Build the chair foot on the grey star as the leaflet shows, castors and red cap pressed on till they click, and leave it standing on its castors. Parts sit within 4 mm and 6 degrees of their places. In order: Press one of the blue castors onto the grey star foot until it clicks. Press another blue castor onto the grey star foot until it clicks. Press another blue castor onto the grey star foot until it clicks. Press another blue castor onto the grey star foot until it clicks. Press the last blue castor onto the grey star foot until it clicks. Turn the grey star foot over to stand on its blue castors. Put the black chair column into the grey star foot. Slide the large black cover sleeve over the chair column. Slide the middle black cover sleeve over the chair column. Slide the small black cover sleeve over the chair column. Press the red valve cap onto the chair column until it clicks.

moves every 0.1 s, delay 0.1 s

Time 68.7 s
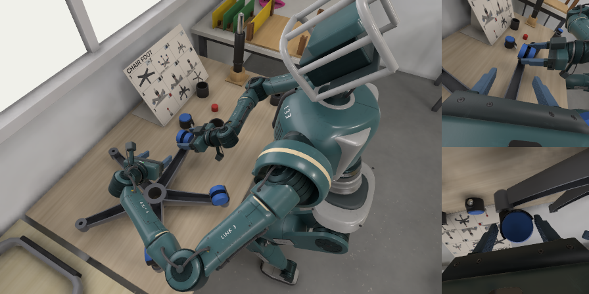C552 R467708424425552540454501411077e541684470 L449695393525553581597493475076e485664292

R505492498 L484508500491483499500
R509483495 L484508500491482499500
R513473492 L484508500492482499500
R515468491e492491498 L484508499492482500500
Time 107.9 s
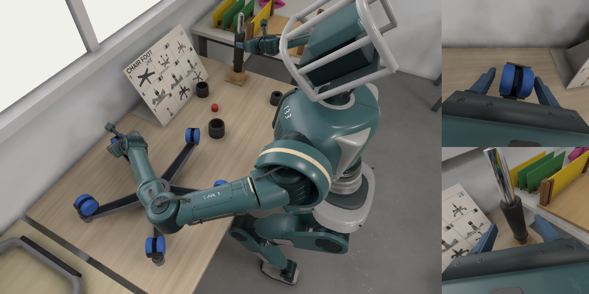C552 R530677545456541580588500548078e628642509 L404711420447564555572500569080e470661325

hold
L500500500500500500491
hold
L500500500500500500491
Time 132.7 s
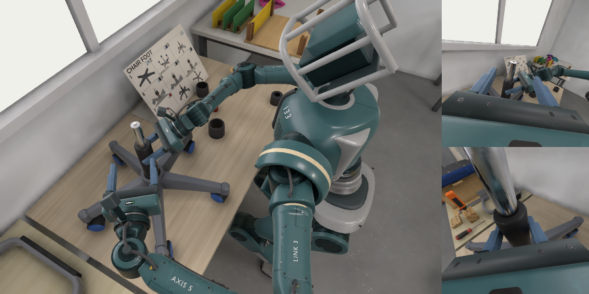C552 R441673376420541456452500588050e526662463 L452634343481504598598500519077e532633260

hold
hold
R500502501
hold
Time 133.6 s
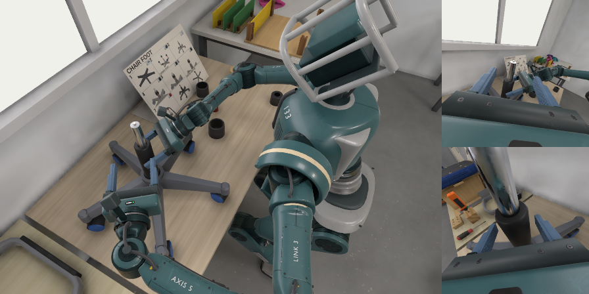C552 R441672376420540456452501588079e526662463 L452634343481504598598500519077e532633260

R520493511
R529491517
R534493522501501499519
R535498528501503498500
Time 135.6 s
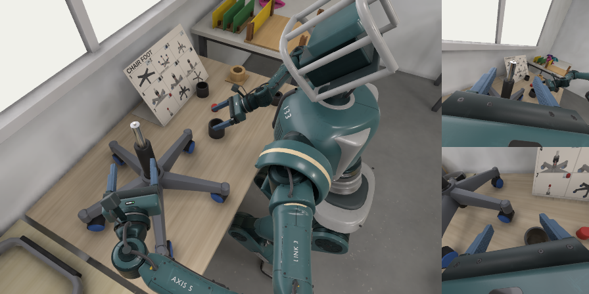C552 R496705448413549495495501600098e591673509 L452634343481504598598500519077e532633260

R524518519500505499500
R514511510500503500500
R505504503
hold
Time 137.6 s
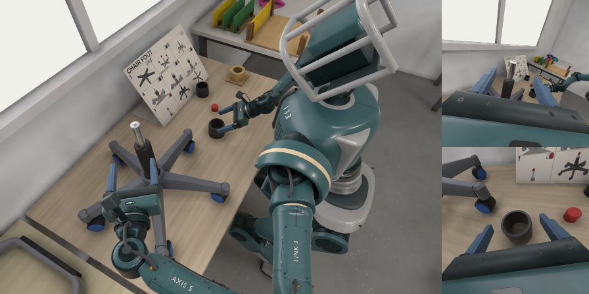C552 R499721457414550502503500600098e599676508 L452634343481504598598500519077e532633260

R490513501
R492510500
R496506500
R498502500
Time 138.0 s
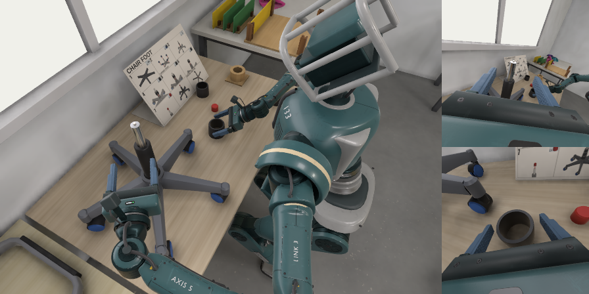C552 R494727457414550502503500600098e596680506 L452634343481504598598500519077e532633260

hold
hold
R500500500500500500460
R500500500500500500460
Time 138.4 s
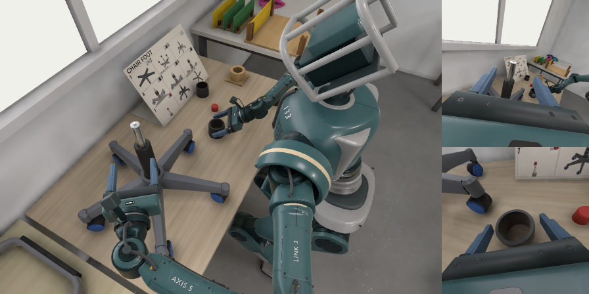C552 R494727457414550502503500600097e595680506 L452634343481504598598500519077e532633260

R500500500500500500460
R500500500500500500460
R500500500500500500460
R500500500500500500490
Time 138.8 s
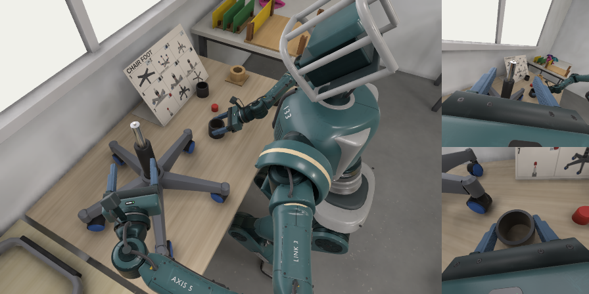C552 R494727457414550502503500600072e595680506 L452634343481504598598500519077e532633260

R500499500500500500490
R500495500500500500490
R500488500
R500478500
R500470500
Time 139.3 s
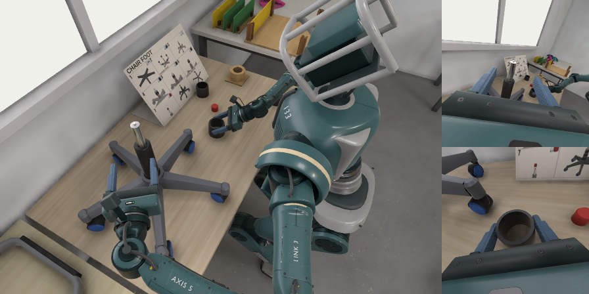C552 R494725457414550502503500600071e595679506 L452634343481504598598500519077e532633260

R500469500
R500474500
R500485500
R500494500
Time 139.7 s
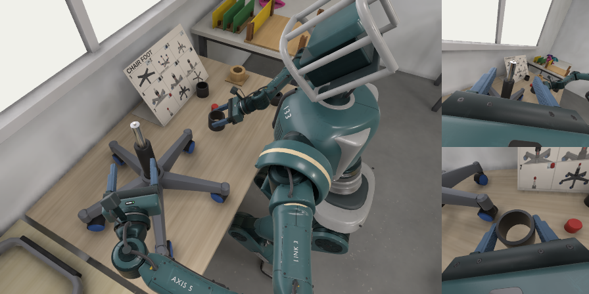C552 R494713457414550502502500600071e595674509 L452634343481504598598500519077e532633260

hold
hold
hold
R498495497
R495487494500499500500
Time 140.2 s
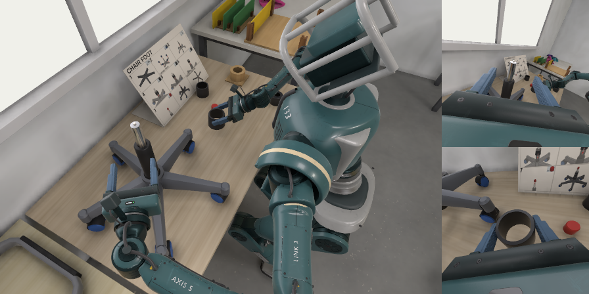C552 R494712457413550502502500600071e595673509 L452634343481504598598500519077e532633260

R490475487500497500500
R487466482500496499500
R485459478500496499500
R483456476500495499500
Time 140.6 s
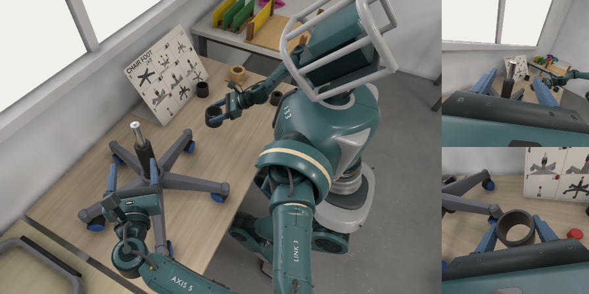C552 R490702452414550499499500600071e588672509 L452634343481504598598500519077e532633260

R482455474500495500500
R481456473500495500500
R481457473500495500500
R480457472501494500500
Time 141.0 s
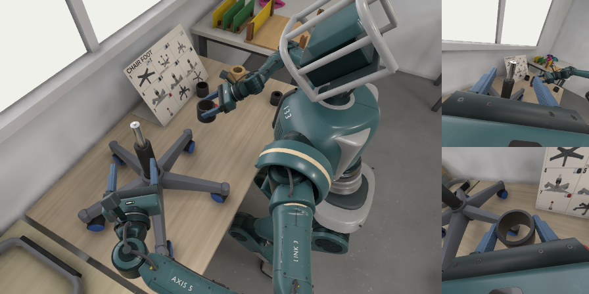C552 R483684441414551493493501600071e572666508 L452634343481504598598500519077e532633260

R479458472500494500500
R479458471500494500500
R479459470500495500500
R478459469500494500500
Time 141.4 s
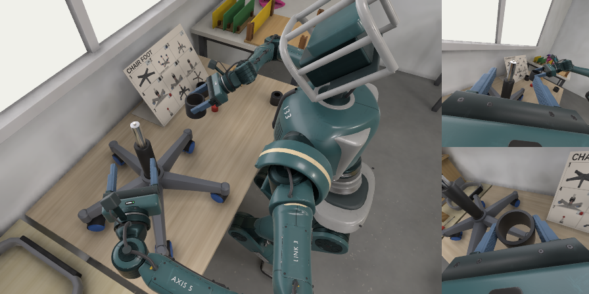C552 R475666429415551486484500599071e555657502 L452634343481504598598500519077e532633260

R477460469500494500500
R477461468500494501500
R477461467500494501500
R477462467500493501500
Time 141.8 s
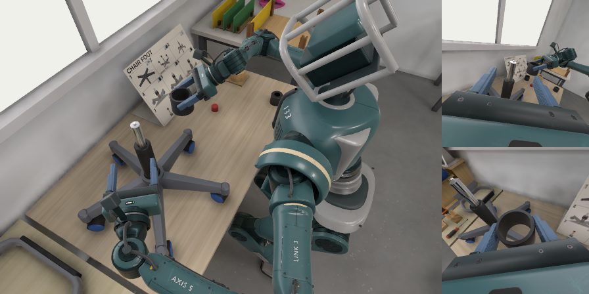C552 R466649416417552479476500597071e541646492 L452634343481504598598500519077e532633260

R476464466499493501500
R475465465499493501500
R475466463500493501500
R474467462500493501500
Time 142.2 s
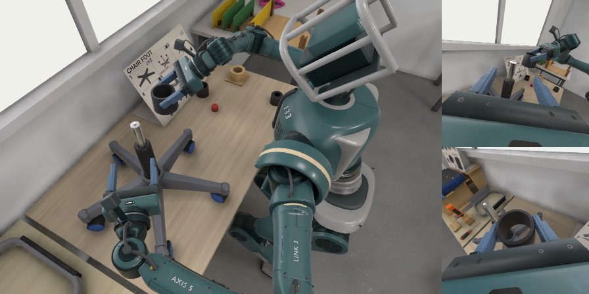C552 R456634401419551471466501594071e531636480 L452634343481504598598500519077e532633260

R473471462499493501500
R473476462499493501500
R476485466500494501500
R481494473500495501500
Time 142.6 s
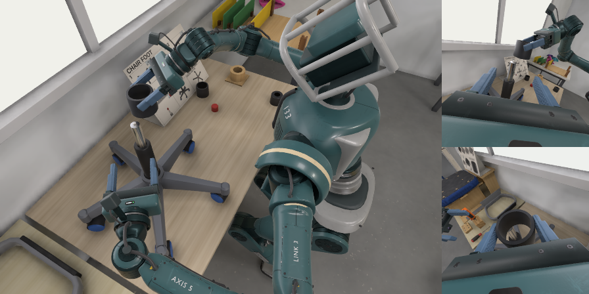C552 R445622385422551463457501590071e524627464 L452634343481504598598500519077e532633260

R488504484499497501500
R494510493499498501500
R498509498
hold
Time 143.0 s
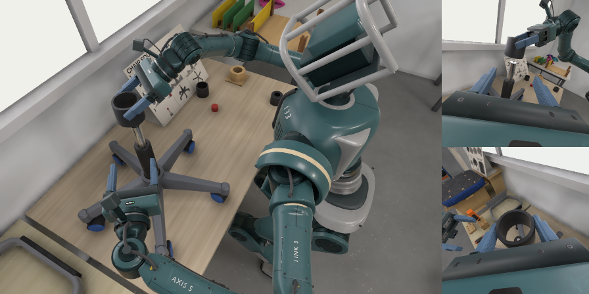C552 R440623377424550458452501588071e522627456 L452634343481504598598500519077e532633260

hold
hold
hold
R501503500
R502507499
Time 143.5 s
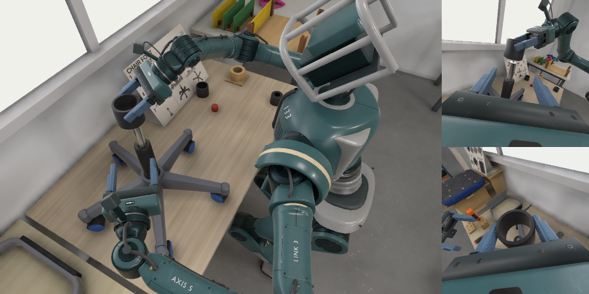C552 R440624377424550458452501588071e522628456 L452634343481504598598500519077e532633260

R503515498
R504522498
R503531498
R501537499501500499500
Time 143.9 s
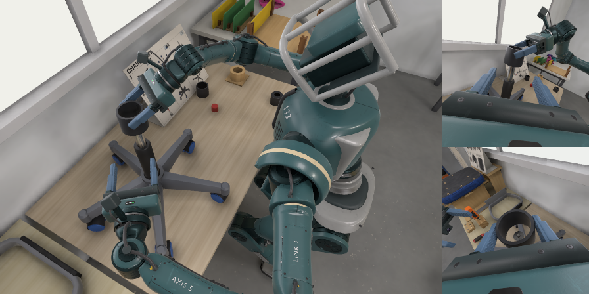C552 R441631376424550458452500588071e522631457 L452634343481504598598500519077e532633260

R500540500
R500538500
R500532500
R500527500
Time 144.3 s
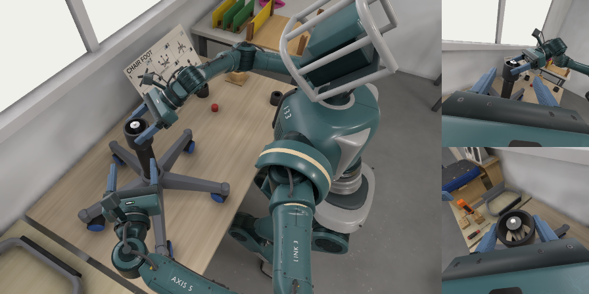C552 R441646376424551459452500588071e522640460 L452634343481504598598500519077e532633260

R501529500
R501534500
R500539500
R500542500e504528501
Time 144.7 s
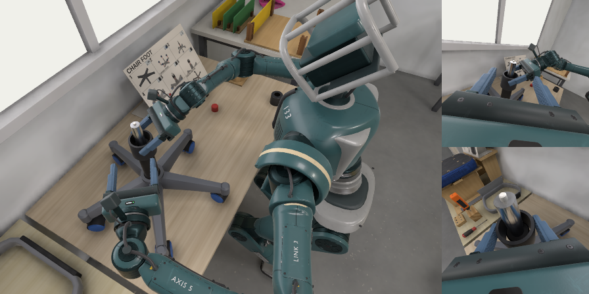C552 R441659376424551459452500588071e522647461 L452634343481504598598500519077e532633260

R500543501
R500543500
R500538500
R501533500
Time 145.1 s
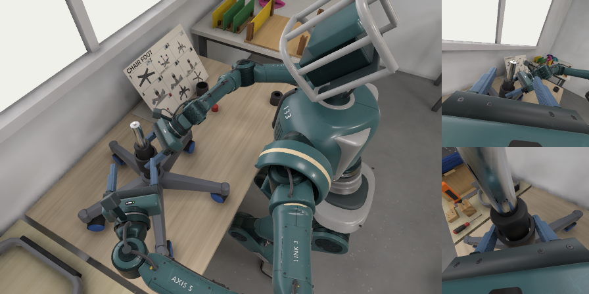C552 R441677376424551459452500588071e524658462 L452634343481504598598500519077e532633260

R501525501
R500517500
R500511500
R500508499
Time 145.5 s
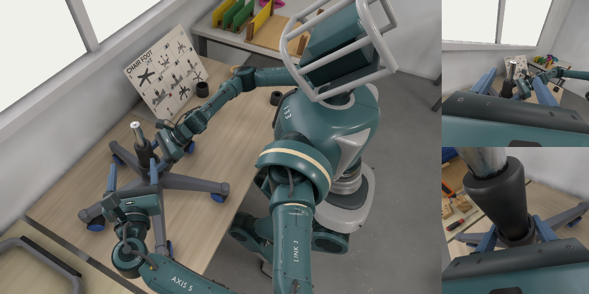C552 R441687376424551459452500588071e526664461 L452634343481504598598500519077e532633260

R500504500
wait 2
R500500500
hold
R499501500
R499502500
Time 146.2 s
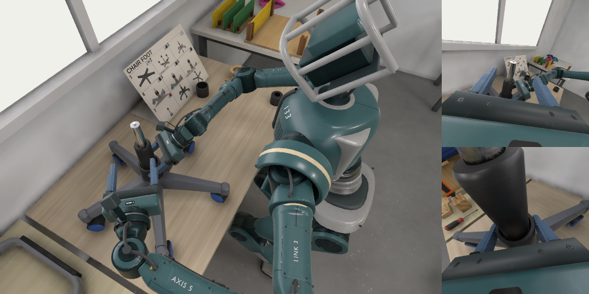C552 R441688376424551459452500588071e526665461 L452634343481504598598500519077e532633260

R499502500
R499502500500500500526
hold
hold
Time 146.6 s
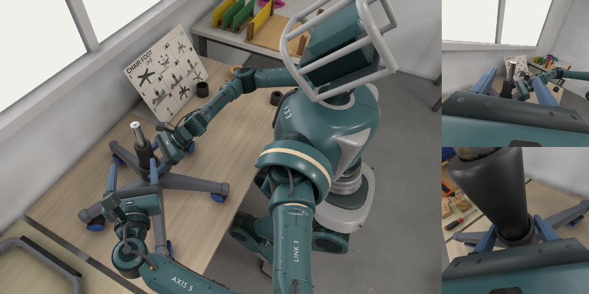C552 R441689376424550459452500588080e526665461 L452634343481504598598500519077e532633260

R500500500
hold
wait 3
R502500501
R508498504
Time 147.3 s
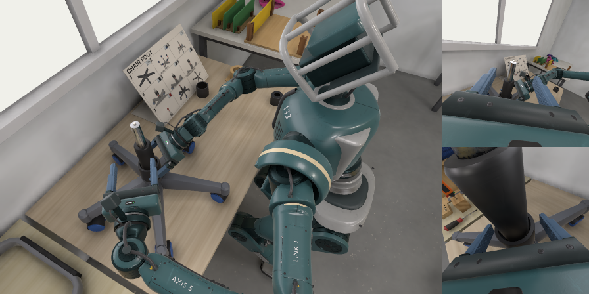C552 R441689376424550459452500588097e526666461 L452634343481504598598500519077e532633260

R515495507
R524491514
R530490520500501500491
R530492529500503499500e517505531
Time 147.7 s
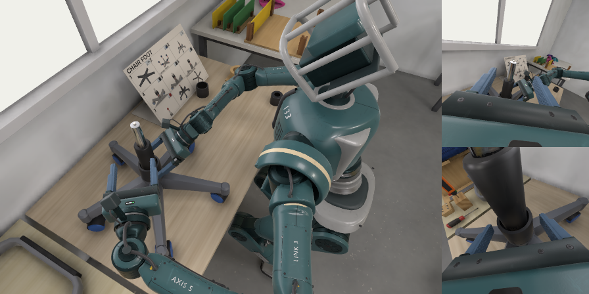C552 R447687379424550459452500588097e528666466 L452634343481503598598500519077e532633260

R527496537500506498500
R521501547500509498500
R516505554501512498500
R514508558501513498500
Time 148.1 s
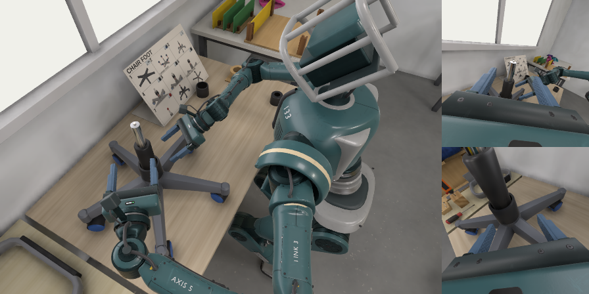C552 R458685394422552465459501591088e536668480 L452634343481503598598500519077e532633260

R513509559501513498500
R513511560500513498500
R513511559500514498500
R513511558501513498500e534505523
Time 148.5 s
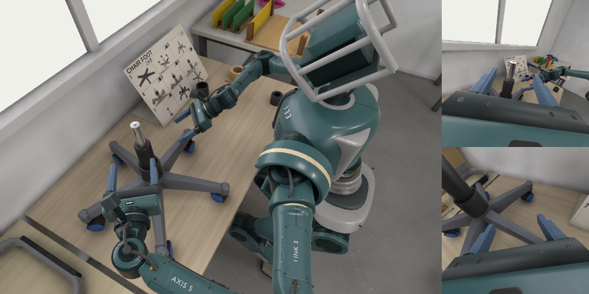C552 R463689419418554480477501597088e549668493 L452634343481503598598500519077e532633260

R513512558501513499500e535503521
R513513558500513499500e536501520
R513512558500514500500
R513512557501514500500
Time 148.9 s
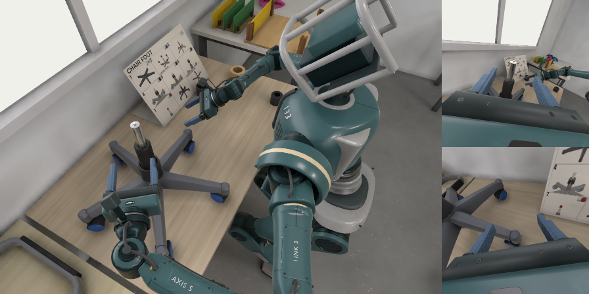C552 R468694444417556496496501600088e564669503 L452634343481504598598500519077e532633260

R513513557501513500500
R513514557501513500500
R514514558500513501500
R514514558500513501500
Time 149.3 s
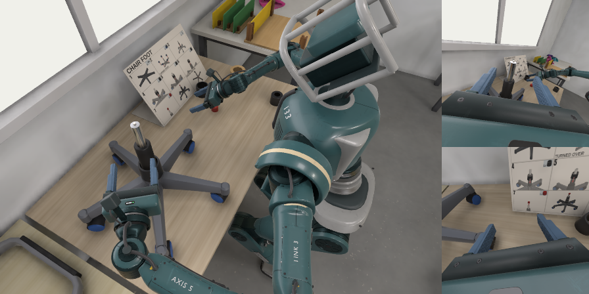C552 R474699468418555513515500599088e578669509 L452634343481504598598500519077e532633260

R514514557501513501500
R513515556501513502500
R513516557501513502500
R513516557501513502500
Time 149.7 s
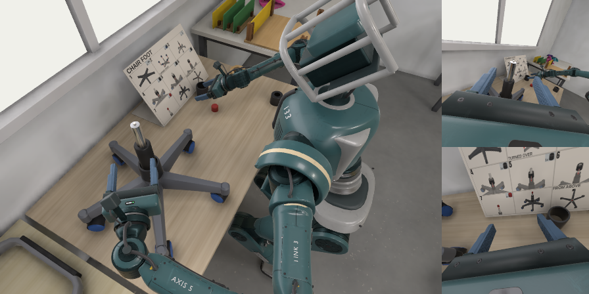C552 R479706492420554528533500594088e590667511 L452634343481504598598500519077e532633260

R513516554501512502500
R512514545501510502500
R510511536501508502500
R506506520
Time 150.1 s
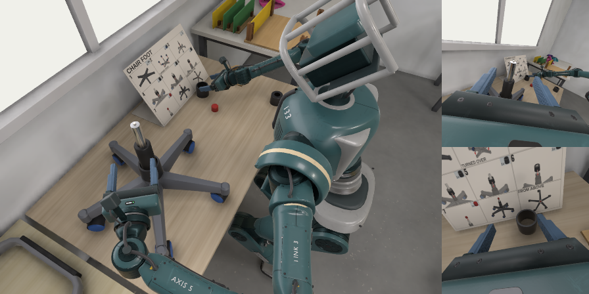C552 R484712514425551541548500588088e597667512 L452634343481504598598500519077e532633260

R502502507500502500500
R500500500500501500500
hold
hold
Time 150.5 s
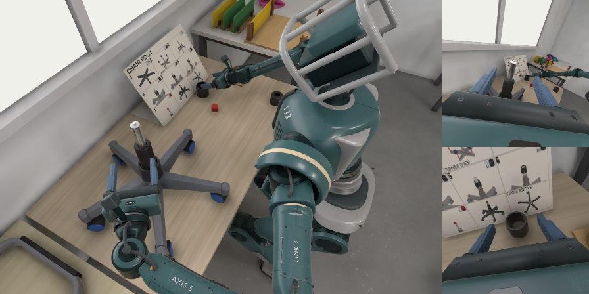C552 R486714519426550545552500585088e598667512 L452634343481504598598500519077e532633260

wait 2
R497503501
R494507502
R491512504
R489516506
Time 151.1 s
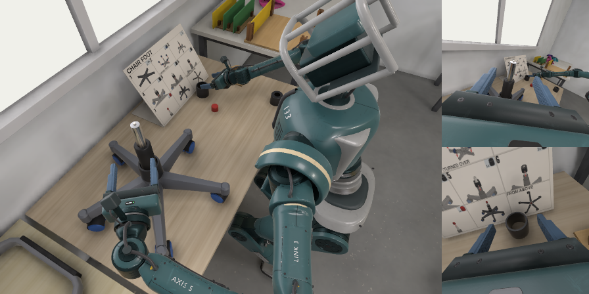C552 R484715519426550545552500585088e597668511 L452634343481504598598500519077e532633260

R487518507
R487518507
R488517507
R489516507
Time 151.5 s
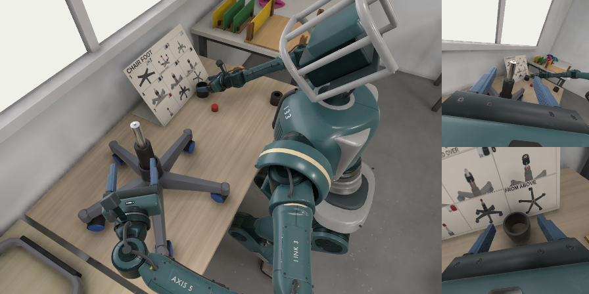C552 R479722522426551545552500585088e592672509 L452634343481504598598500519077e532633260

R491513506
R493511504
hold
hold
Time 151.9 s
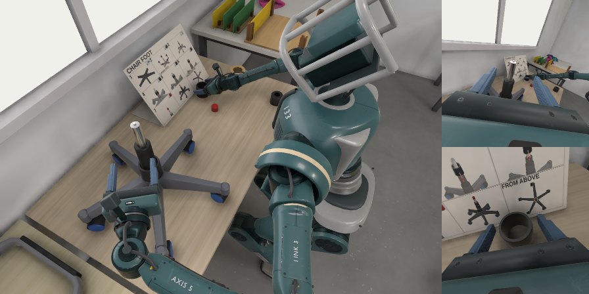C552 R476728524426551545552500585088e587675507 L452634343481504598598500519077e532633260

R500500500
hold
R500500500500500500460
R500500500500500500460
R500500500500500500460
